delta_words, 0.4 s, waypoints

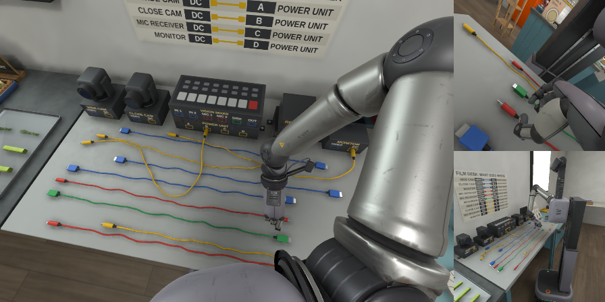R 143 583 141, 20 98 -4, -18 0 -98, 13, tips 14 22 90, 14 57 92, 6 37 62, -8 34 55. Base. Head -10 59. Camera 622, 0 86 52, 100 0 0

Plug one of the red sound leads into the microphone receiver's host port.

R right 11 down 39 near 3 open 1t500500500i500500500m500500500r500500499 B500500500
